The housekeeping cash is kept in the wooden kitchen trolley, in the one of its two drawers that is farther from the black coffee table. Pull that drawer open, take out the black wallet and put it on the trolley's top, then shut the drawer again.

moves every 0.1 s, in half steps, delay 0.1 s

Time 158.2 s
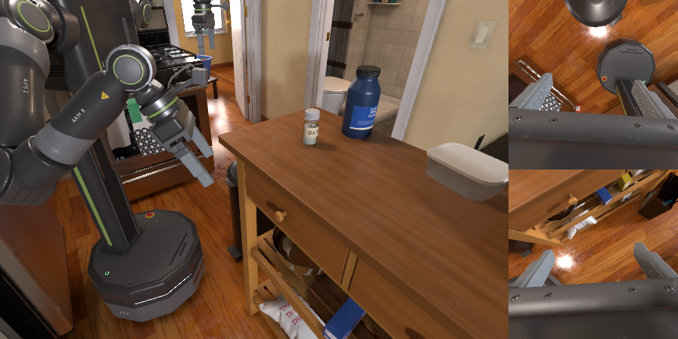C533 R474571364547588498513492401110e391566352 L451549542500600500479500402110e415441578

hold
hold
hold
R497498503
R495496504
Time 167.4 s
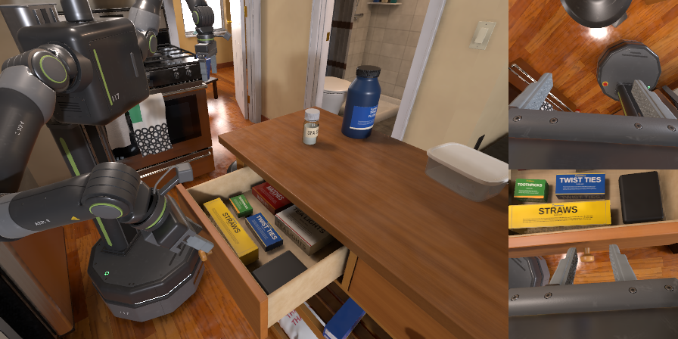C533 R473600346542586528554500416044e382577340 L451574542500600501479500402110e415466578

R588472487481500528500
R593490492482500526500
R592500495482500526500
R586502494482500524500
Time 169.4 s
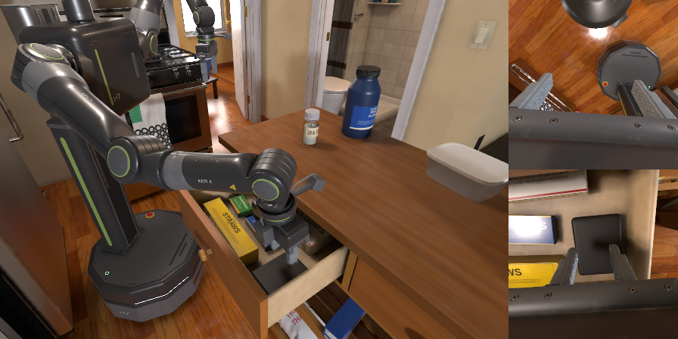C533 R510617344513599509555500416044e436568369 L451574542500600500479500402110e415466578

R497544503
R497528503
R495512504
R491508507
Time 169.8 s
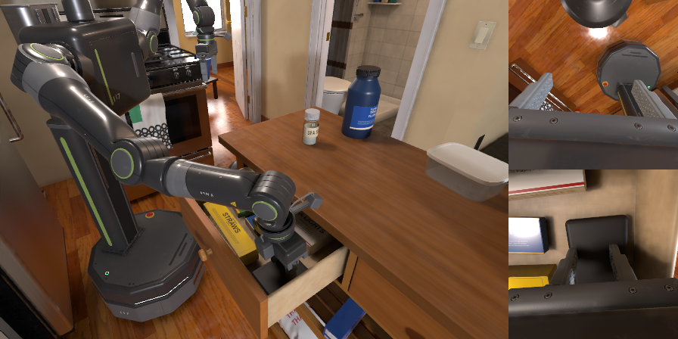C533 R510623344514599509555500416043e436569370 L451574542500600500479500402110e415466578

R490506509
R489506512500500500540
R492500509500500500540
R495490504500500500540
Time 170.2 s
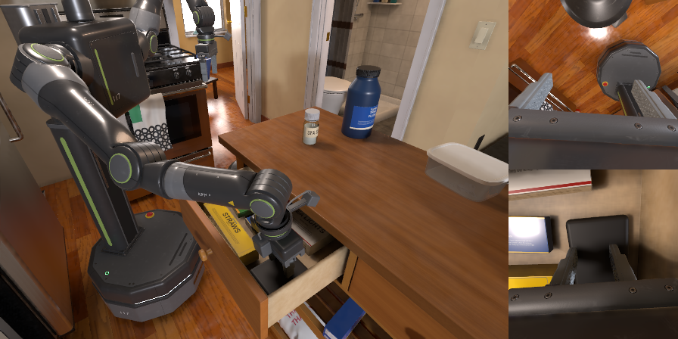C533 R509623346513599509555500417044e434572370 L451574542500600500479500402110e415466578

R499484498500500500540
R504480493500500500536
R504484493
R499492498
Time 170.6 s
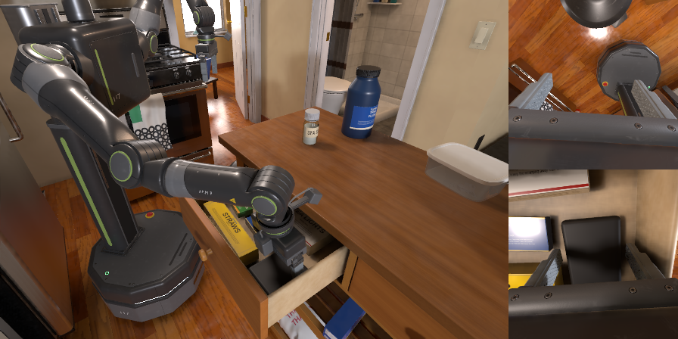C533 R510621344513599509555500417094e435570370 L451574542500600500479500402110e415466578

hold
hold
hold
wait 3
R493510504
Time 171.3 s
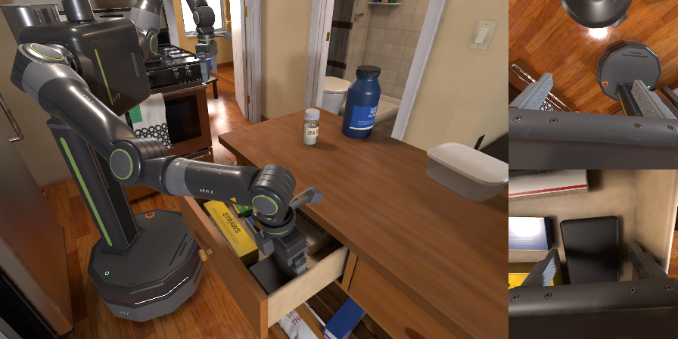C533 R510620344513599509555500417095e436569370 L451574542500600500479500402110e414466578

R491522507
R493528504
R494524502
R496514501
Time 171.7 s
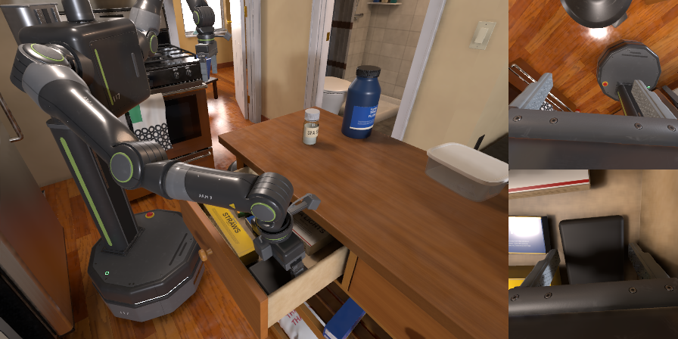C533 R509625345513599509555500417095e435571370 L451574542500600500479500402110e415466578

R497504503
hold
R496498501500500500478
hold
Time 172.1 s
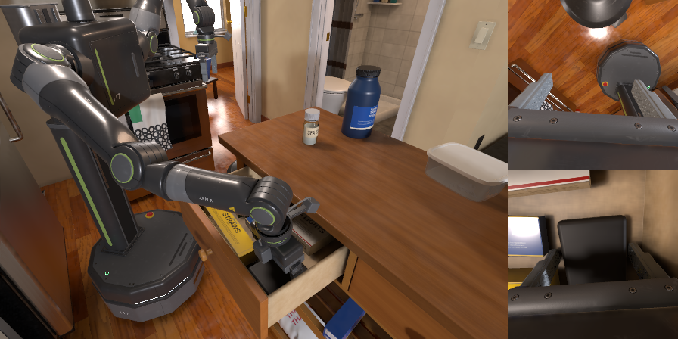C533 R509627345513599509555500417095e435572371 L451574542500600500479500402110e415466578

hold
hold
hold
hold
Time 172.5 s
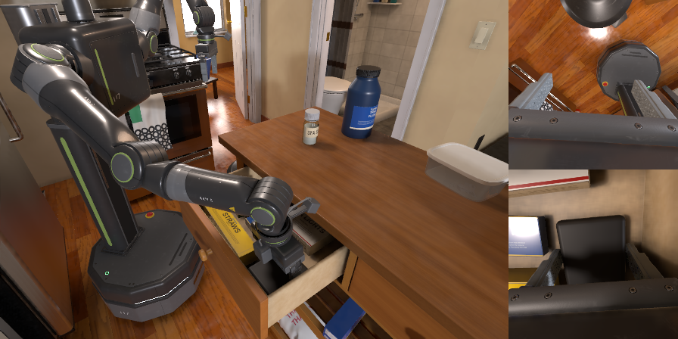C533 R509627345513599509555500417084e435571371 L451574542500600500479500402110e415466578

R497494503
R497480503
R497462503
R497436503
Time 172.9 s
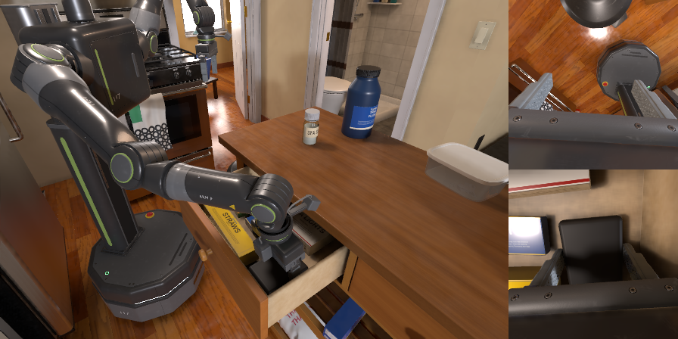C533 R510623345513599509555500417078e435571370 L451574542500600500479500402110e415466578

R498414507
R499398511
R499392513
R499394511
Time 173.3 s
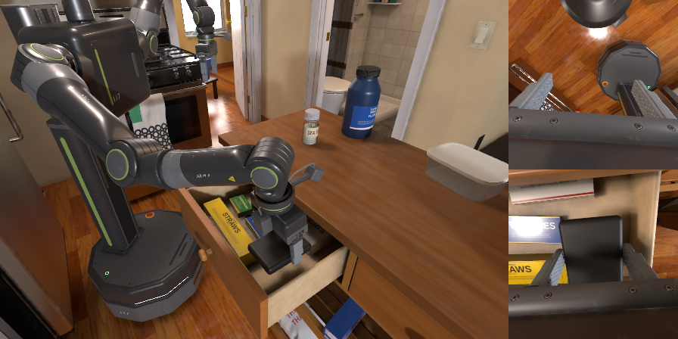C533 R510602347513599509555500417078e436566368 L451574542500600500479500402110e414466578

R498408509
R498434507
R497460505
R498482501
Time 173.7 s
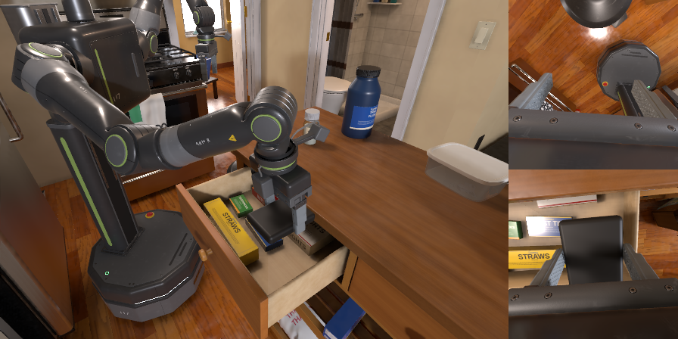C533 R510588348513599509555500417078e438559367 L451574542500600500479500402110e415466578

hold
R496498501
hold
hold
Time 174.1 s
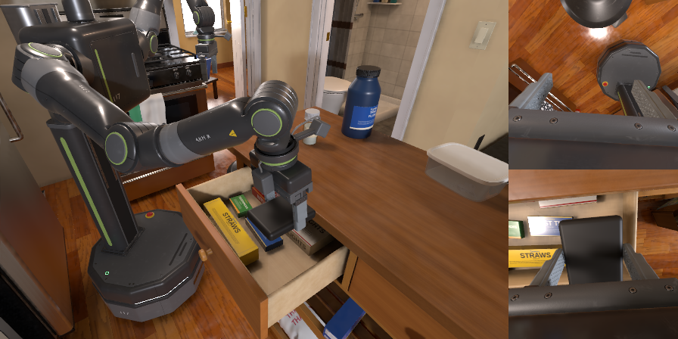C533 R510587348513599509555500417078e438559367 L451574542500600500479500402110e415466578

R506500513
R516500529
R529498552
R541498571498500499500
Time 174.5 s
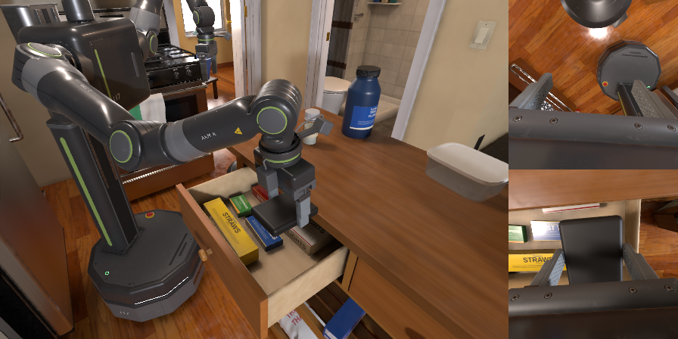C533 R513588352513599509555500416078e440559369 L451574542500600500479500402110e415466578

R551498583
R553498585
R551498585
R549500584
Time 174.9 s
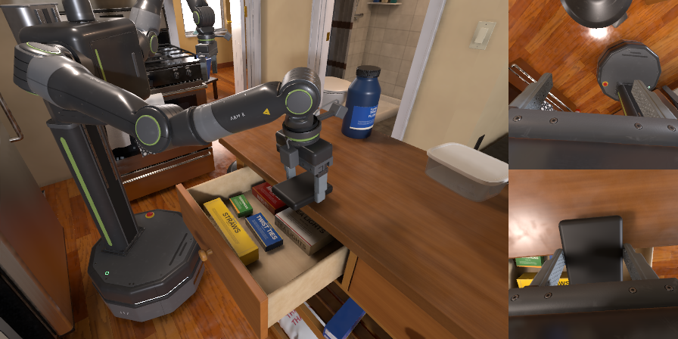C533 R524588369513599508555500417078e448556381 L451574542500600500479500402110e414466578

R544500575
R537502562
R522508541
R506514521
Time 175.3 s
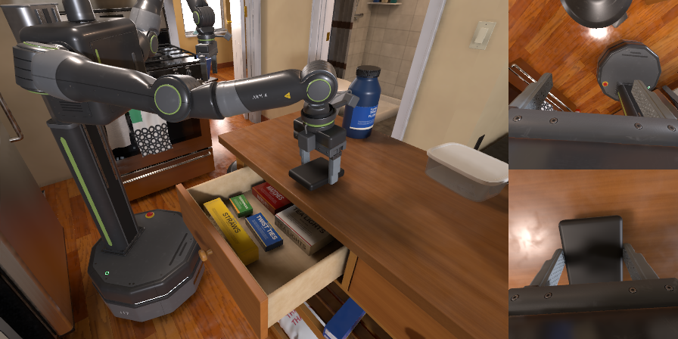C533 R535589385513599508555499417078e456542395 L451574542500600500479500402110e414466578

R498520507
R494520502500500500521
R492510500
hold
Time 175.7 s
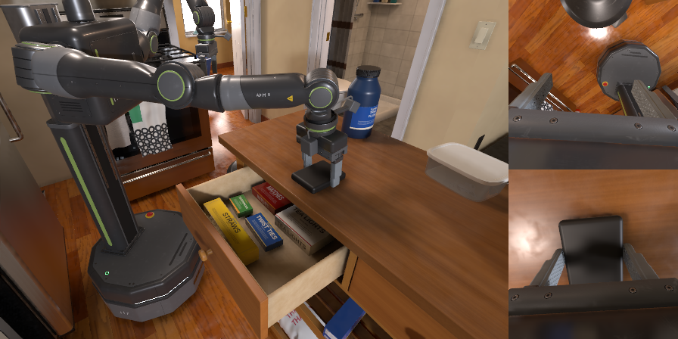C533 R536593386513599508555499417078e456538398 L451574542500600500479500402110e414466578

hold
hold
hold
hold
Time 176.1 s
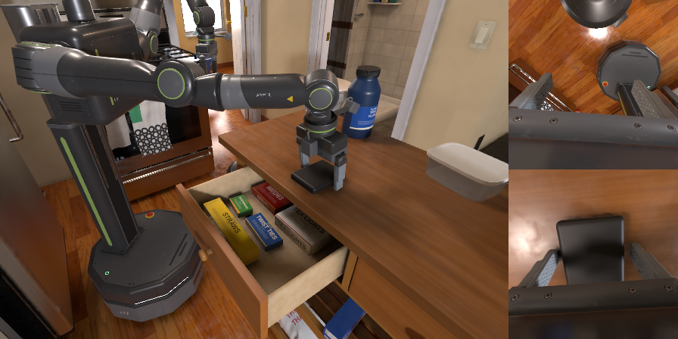C533 R536593386513599508555499417099e456538398 L451574542500600500479500402110e414466578

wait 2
R490484501e498510494
R490468501502500499460
R482462497501500498460
R475458493501500498460
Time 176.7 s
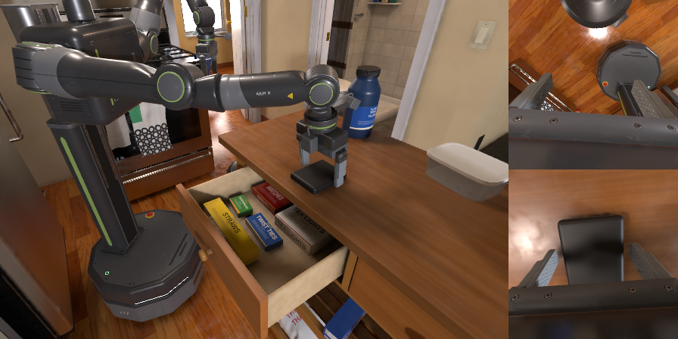C533 R536590386513599508555500417099e456539397 L451574542500600500479500402110e414466578

R465472485503500497460
R455484480506500492471
R443502475506500492500
R435508469507500490500
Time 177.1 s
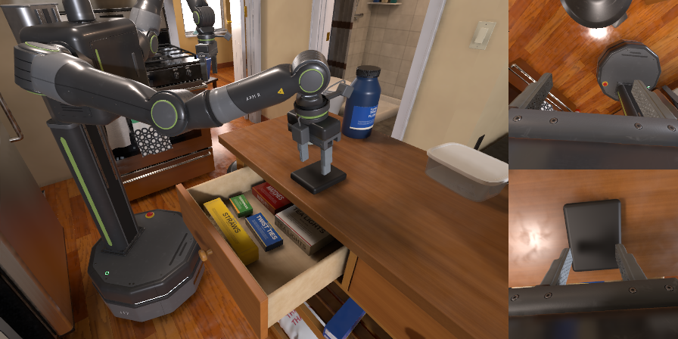C533 R529584383517598510555499417056e451554389 L451574542500600500479500402110e414466578

R422512460509500487500
R410514453511500487500
R405514452513500486500
R405514452513498486500
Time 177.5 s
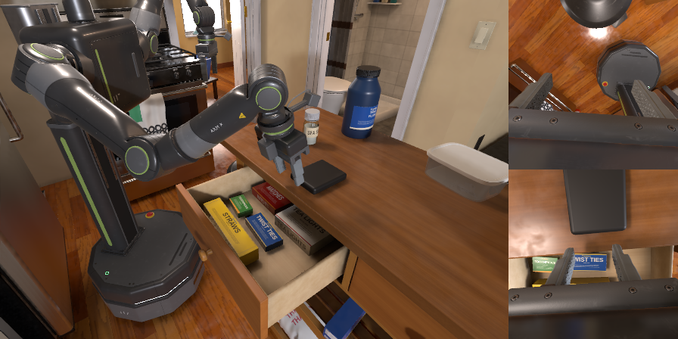C533 R513586375526595516555499416051e437573375 L451574542500600500479500402110e414466578

R407516452510498485500
R407516452510500485500
R408516454513500486500
R410520455513500486500
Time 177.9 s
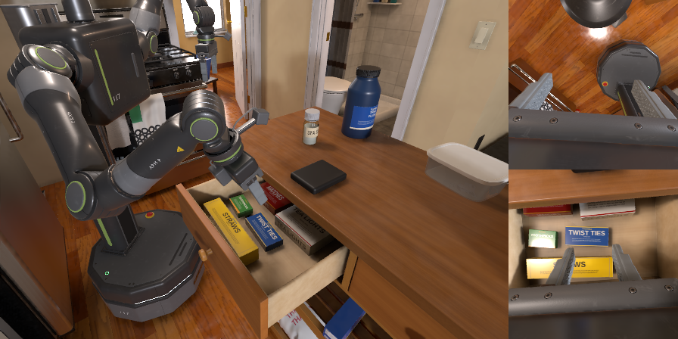C533 R491590363538589524555499417051e405582351 L451574542500600500479500402110e414466578

R412528454512500484500
R415536458512500484500
R420546458510500485500
R433554463509500487500
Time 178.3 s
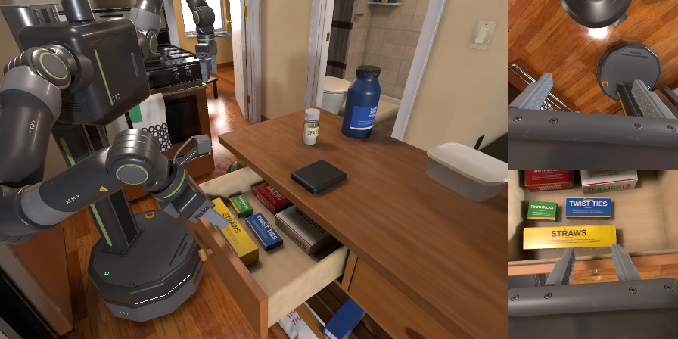C533 R472597353548582532555500416051e373575339 L451574542500600500479500402110e415466578

R453562474507500490500
R476568488506500492500
R497570503
R512562511
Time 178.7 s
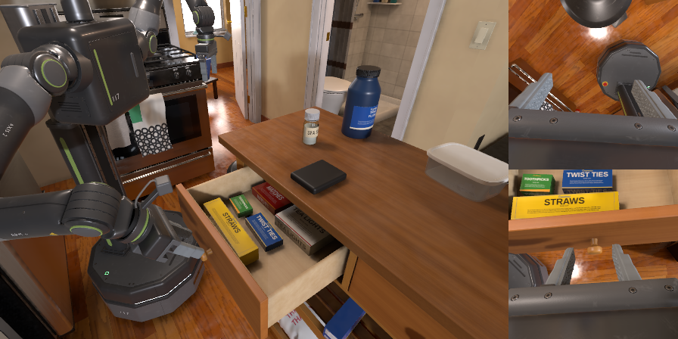C533 R464612348554576536555500416051e362579340 L451574542500600500479500402110e415466578

R517544516
R521526517
R524508520
R537500527
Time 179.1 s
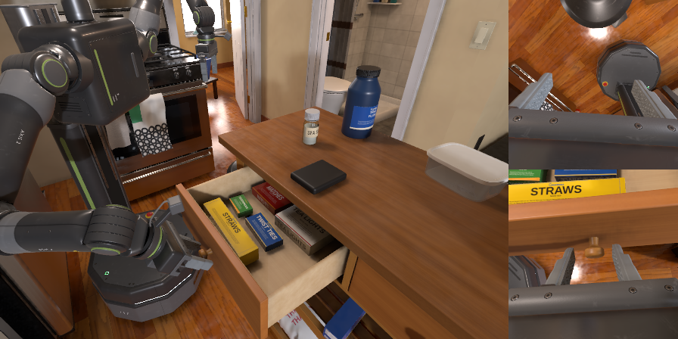C533 R467620350554576536555500416051e366586345 L451574542500600500479500402110e415466578

R554496537
R573496550
R583496557
R586496561
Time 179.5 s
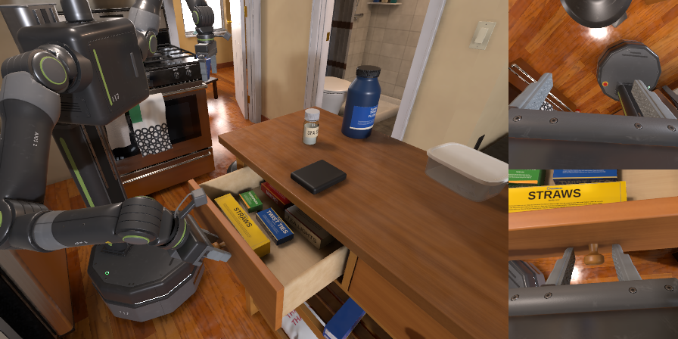C533 R478621357553577536555500416051e378594351 L451574542500600501479501402110e415466578

R585494559 L499500502
R584494559
R584494559
R576494553
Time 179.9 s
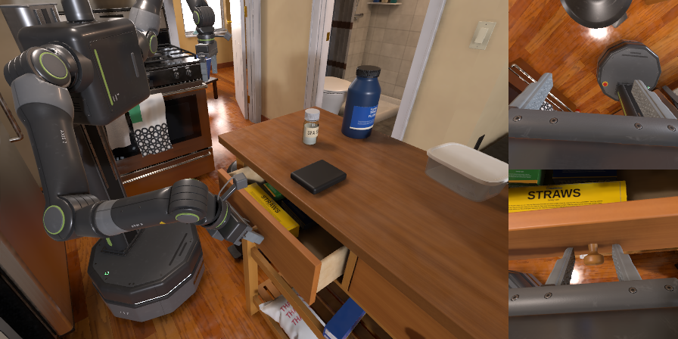C533 R497621370553577535555501417051e398599363 L451574542500600501479500402110e415466577

R558494542
R539494528
R527496521
R519496515
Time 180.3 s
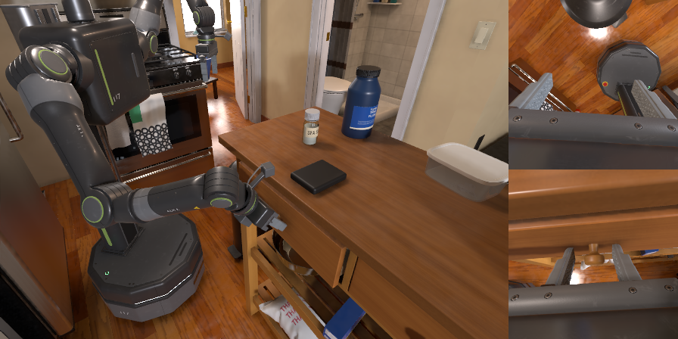C533 R510621379553577536555500417051e412599373 L451574542500600500479500402110e415466577

R512496511
R509496508
R508496506
R506496507
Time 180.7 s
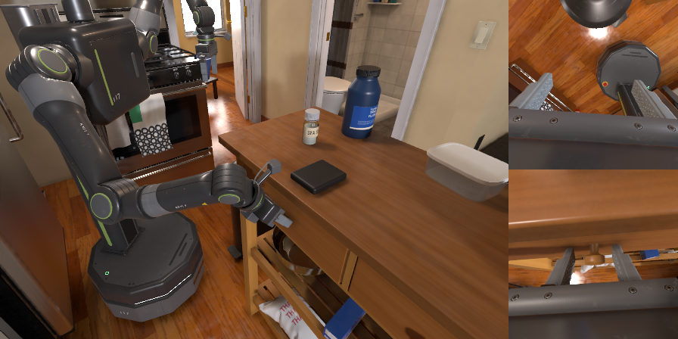C533 R513621381553577536555500417051e414598375 L451574542500600500479500402110e415466577

hold
hold
hold
R490494495501500498540
